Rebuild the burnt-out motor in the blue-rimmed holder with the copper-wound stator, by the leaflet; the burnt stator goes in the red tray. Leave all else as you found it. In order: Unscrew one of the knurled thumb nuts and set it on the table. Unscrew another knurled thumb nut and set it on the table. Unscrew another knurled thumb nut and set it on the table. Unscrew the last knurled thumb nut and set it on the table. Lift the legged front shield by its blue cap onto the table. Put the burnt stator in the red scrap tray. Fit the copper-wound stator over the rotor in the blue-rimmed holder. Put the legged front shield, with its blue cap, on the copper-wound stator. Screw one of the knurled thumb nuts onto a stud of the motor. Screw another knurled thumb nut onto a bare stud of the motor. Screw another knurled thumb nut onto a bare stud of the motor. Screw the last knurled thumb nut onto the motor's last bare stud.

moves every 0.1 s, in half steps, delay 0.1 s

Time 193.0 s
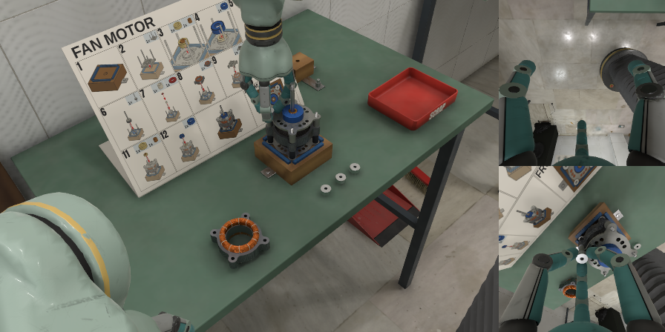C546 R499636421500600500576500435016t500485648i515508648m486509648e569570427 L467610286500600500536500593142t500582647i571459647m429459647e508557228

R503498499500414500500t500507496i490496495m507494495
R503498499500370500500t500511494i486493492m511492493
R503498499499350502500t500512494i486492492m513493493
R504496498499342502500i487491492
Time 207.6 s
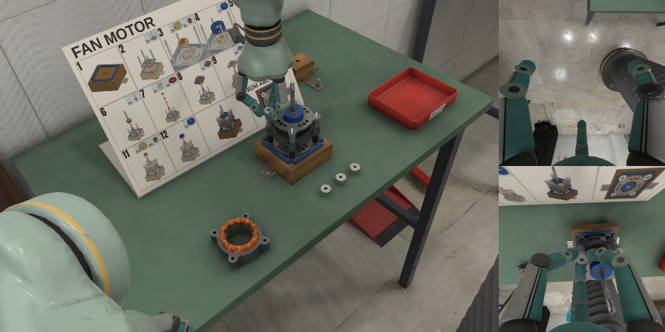C546 R498636421500600500598500518014t500485646i512509646m485506646e569568426 L467610286500600500536500593142t500582647i571459647m429459647e508557228

R506496499500444500500t500499500i501500500m499500500
R503496499500522500500t500498500i502501500m498501500
R503496499500586500500
R503498499500630500500
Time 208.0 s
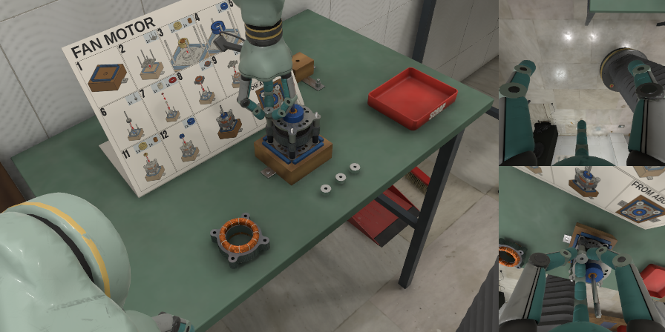C546 R499636421500600500591500542018t500483647i514509646m484506646e569567426 L467610286500600500536500593142t500582647i571459647m429459647e508557228

R503498499500650500500
R503498499500658500500i499500500
R503498499502652501500t500504500i498498500m504501500
R503498499500612500500i497497500m505500500
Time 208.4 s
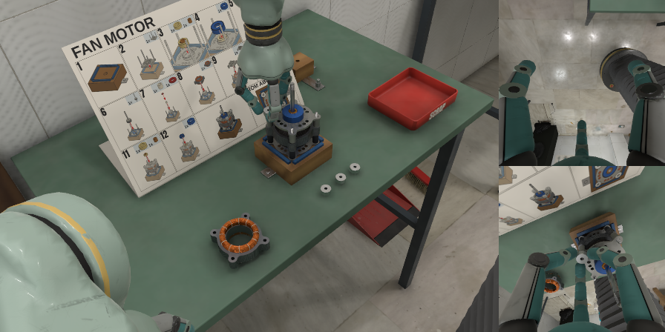C546 R498636421500600500593500464019t500483646i514510646m483507646e569568426 L467610286500600500536500593142t500582647i571459647m429459647e508557228

R506498499500556500500t500505500i501500500
R504498500500478500500t500502499i497499499m502499499
R503498499500412500500t500505497i492497496m506496496
R503498499500370500500t500508495i487494494m510494494
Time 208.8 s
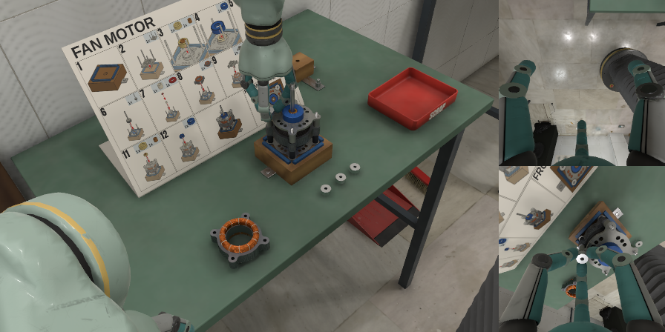C546 R499636422500600500586500449016t500485647i514508646m486507646e569569427 L467610286500600500536500593142t500582647i571459647m429459647e508557228

R504498498500350500500i490495495
R504496498500344500500t500508496i490494495m511495494
R504496498500348500500t500507497i492495496m509496496
R504496498500388500500t500502499i497499499m503499499
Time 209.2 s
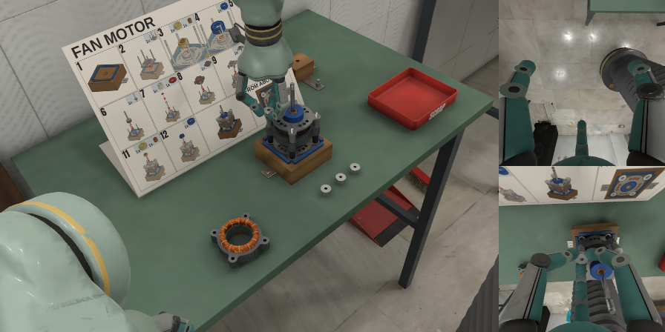C546 R498636421500600500596500528014t500485646i513508646m486506646e569567426 L467610286500600500536500593142t500582647i571459647m429459647e508557228

R504496498500444500500t500499500i501501500m499501500
R504496500500522500500t500498500i501501500m498501500
R504498500500586500500m499501500
R504498500500630500500
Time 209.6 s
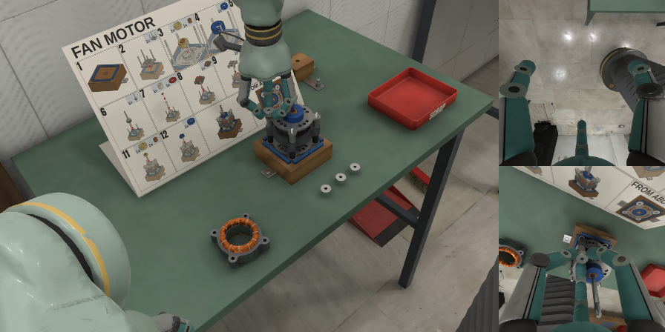C546 R499636421501600500594499535019t500483646i515509646m484507646e569567426 L467610286500600500536500593142t500582647i571459647m429459647e508557228

R503498499500650500500
R503498499502658501500
R503498499502652501500t500504500i498498500m504500500
R503498499500612500500i497498500m504499500
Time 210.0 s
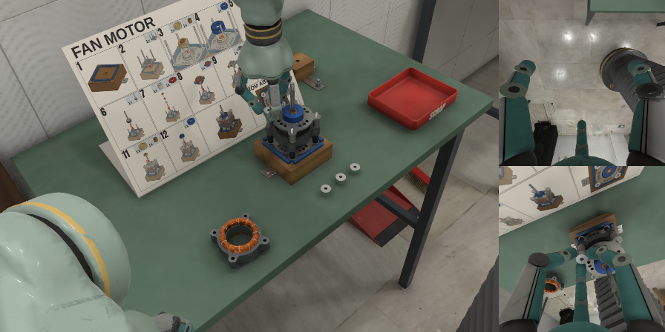C546 R499636422500600500593500464018t500483646i514509646m484508646e569568426 L467610286500600500536500593142t500582647i571459647m429459647e508557228

R503498499500556500500t500504500i501500500m502500500
R503498499500478500500t500502499i495498498m503497498
R503498499500412500500t500505496i491496495m507494495
R503498499500370500500t500506496i490495495m508494495
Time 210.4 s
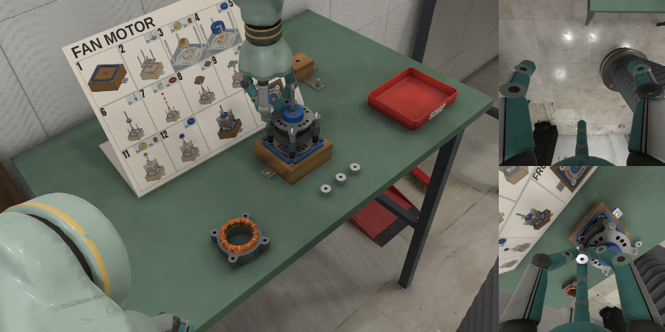C546 R499636421500600500586500449015t500485646i514508646m486507646e569569427 L467610285500600500536500593142t500582647i571459647m429459647e508557228

R503498499500350500500
R504496498499342502500t500507497i491494495m510496495
R504496498499348502500t500506497i493495496m508497496
R504496498500388500500t500502499i498498499m503499499
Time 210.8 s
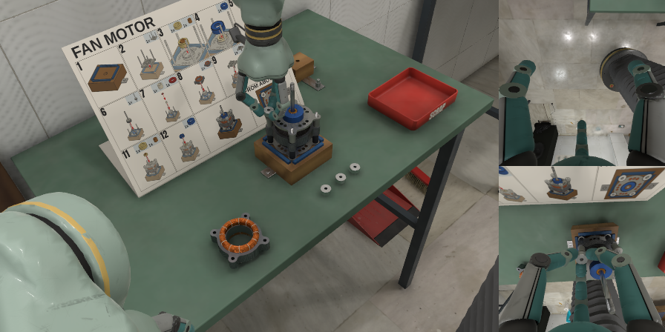C546 R499636422500600500598500518015t500485646i513508646m486507646e569568426 L467610286500600500536500593142t500582647i571459647m429459647e508557228

R503496499500444500500t500499500i501501500m499500500
R503496499500522500500t500499500
R503496499500588500500m499500500
R503498499500630500500
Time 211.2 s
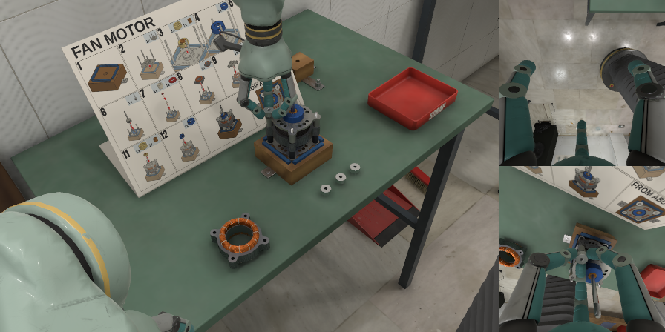C546 R499636421500600500591500543018t500483646i514509646m484507646e569567426 L467610286500600500536500593142t500582647i571459647m429459647e508557228

R503498499500650500500
R503498499500656500500
R504498500500652500500t500499501i501500501m504500501
R504498498500612500500
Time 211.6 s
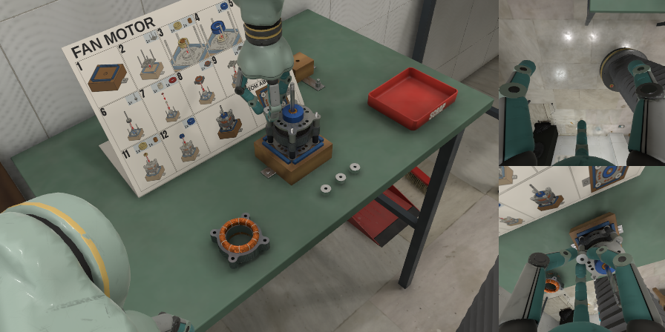C546 R498636422500600500594500465018t500483646i515509646m484507646e569568426 L467610286500600500536500593142t500582647i571459647m429459647e508557228

R504498498500556500500t500502500i497498499m503499499
R503498499500478500500t500506497i492495496m507496495
R503498499500414500500t500508496i490495495m509495494
R503496499500370500500t500505497i493496496m507496496
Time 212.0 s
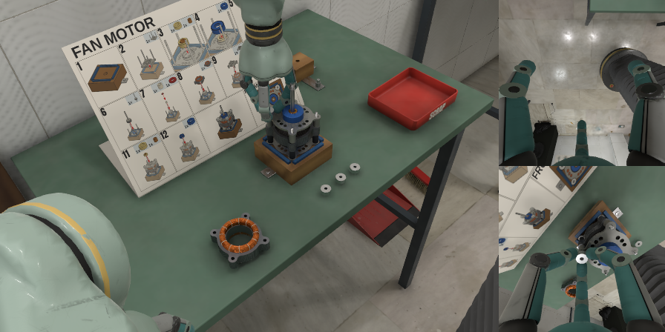C546 R499636421500600500582499442015t500484646i513508646m486508646e569569427 L467610285500600500536500593142t500582647i571459647m429459647e508557228

R503496499500350500500i494495497
R503496499500350500500t500505498i493494496m508496496
R503496499499362502500t500507497m510496495
R503496499499402502500i491493495m511495495
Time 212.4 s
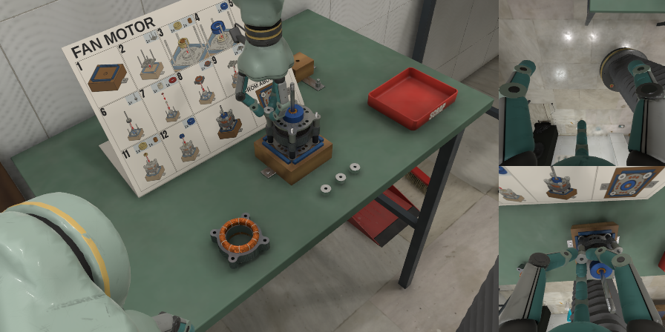C546 R499636421501600500599499516015t500484646i513508646m486507646e569568426 L467610286500600500536500593142t500582647i571459647m429459647e508557228

R503496499499444502500
Rt500506498i493494496m509497496
Rt500504498i495495497m507498496
hold
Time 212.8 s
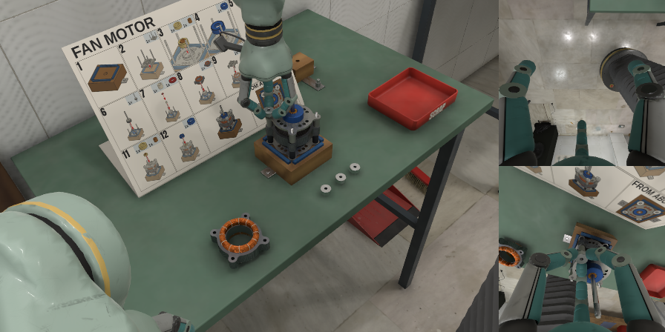C546 R499636421500600500588500548015t500485646i513508646m486508646e569567426 L467610286500600500536500593142t500582647i571459647m429459647e508557228

hold
Rt500503499i496496498m505498498
R503496499500508500500t500501499i499499499m502499499
R503496499500542500500t500499500i501500500m499500500
R503496499500582500500
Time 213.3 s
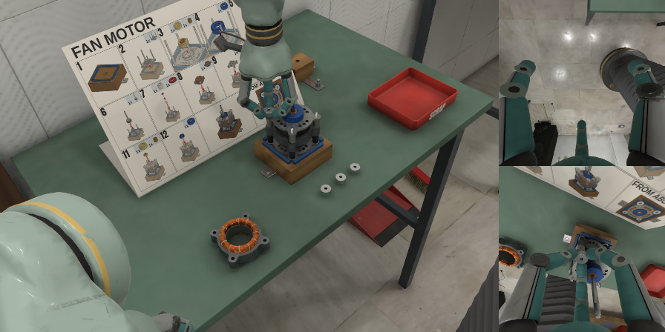C546 R499636421500600500589500546016t500484646i513508646m486508646e569567426 L467610286500600500536500593142t500582647i571459647m429459647e508557228

R503496499502620501500
R503498499500642500500
R503498499500654500500
R503498499500650500500t500502501i501501501m499501501
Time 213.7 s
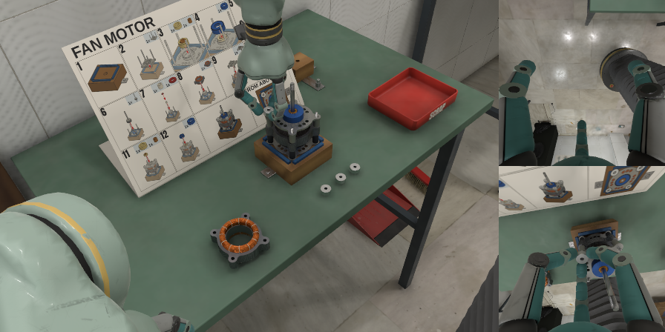C546 R499636421500600500599500485018t500483646i515508646m485509646e569568427 L467610286500600500536500593142t500582647i571459647m429459647e508557228

R503498499501610498500t500503501
R506498499501556498500t500504500
R504498498500478500500t500502499i496499499m503498499
R504498498500414500500t500505497i492496496m508495496
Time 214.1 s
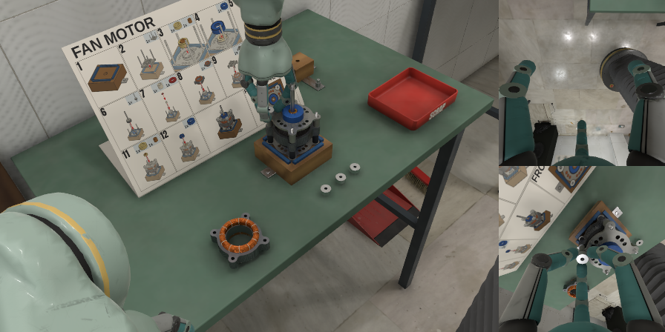C546 R498636422500600500576500435018t500485647i516509647m484509647e569569427 L467610286500600500536500593142t500582647i571459647m429459647e508557228

R504498498500370500500t500508495i488493493m512493493
R504498498500350500500i491494495m509496495
R504496498500342500500t500508496m510496495
R503496499500348500500t500507497i493495496m508497496
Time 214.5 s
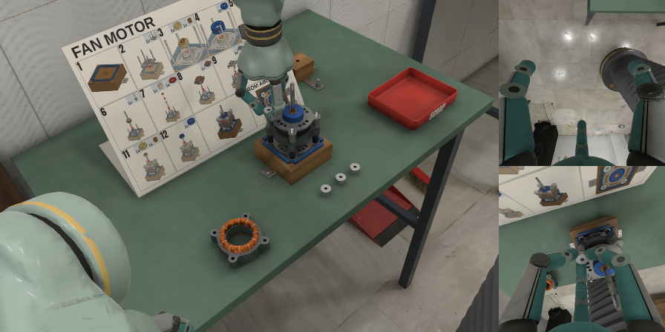C546 R498636421500600500600500496014t500485646i513508645m486507645e569568426 L467610286500600500536500593142t500582647i571459647m429459647e508557228

R504496500500388500500t500502499i497498499m503499499
R504496500500444500500t500499500i500501500m499500500
R504496500500522500500t500499500i501501500
R503496499500586500500
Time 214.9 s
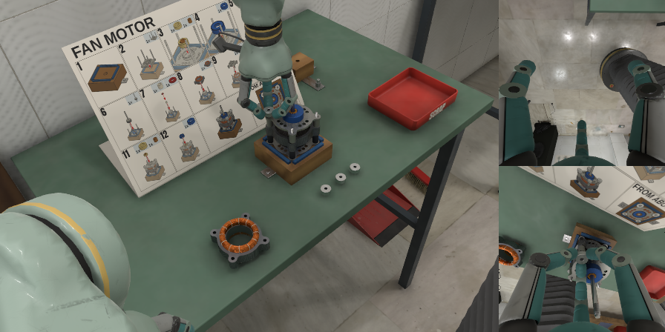C546 R499636421500600500588499547017t500483646i514509646m484507646e569567426 L467610285500600500536500593142t500582647i571459647m429459647e508557228

R503498499500630500500
R503498499500650500500
R503498499500658500500
R503498499502652501500t500503501i498499501m499502501
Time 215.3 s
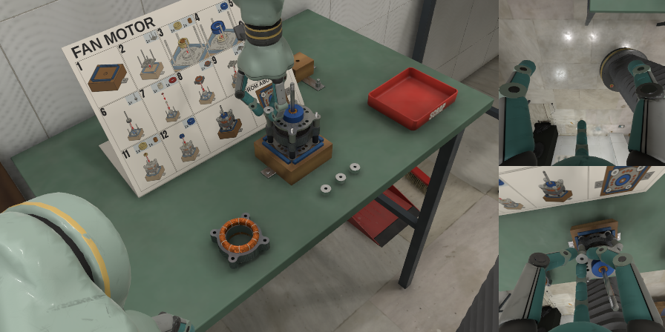C546 R499636421501600500599499486018t500483646i515509646m484508646e569568426 L467610286500600500536500593142t500582647i571459647m429459647e508557228

R503498499500612500500t500499500i497498501
R504498498500556500500t500501500i499500500m501500500
R504498498500478500500t500504497i494497496m506497497
R503498499500412500500t500507497i492496495m509495496
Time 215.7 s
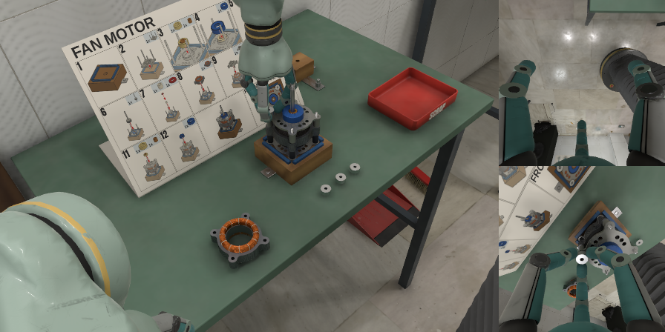C546 R499636422501600500576499435018t500484647i514508647m484509646e569569427 L467610286500600500536500593142t500582647i571459647m429459647e508557228

R503496499500368500500t500505497i494497496m506497497
R503496499499350502500t500505498i494496497m507497497
R504496498499344502500t500506497i493495496m508496496
R504496498499348502500t500505498i494496497m507497497
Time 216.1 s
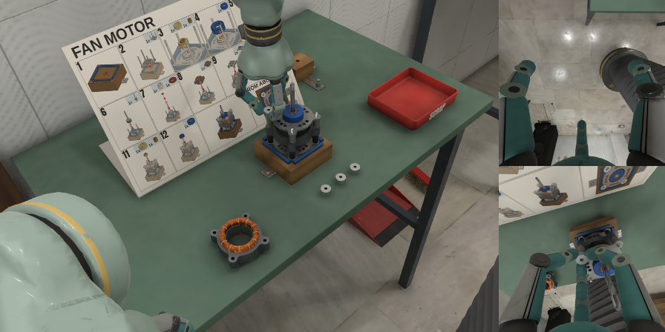C546 R499636422500600500600499497015t500485646i513508646m486508646e569568426 L467610286500600500536500593142t500582647i571459647m429459647e508557228

R504496498500388500500t500502499i498499499m502499499
R504496498500444500500t500499500i501501500m499501500
R503496499500522500500
R503496499500588500500
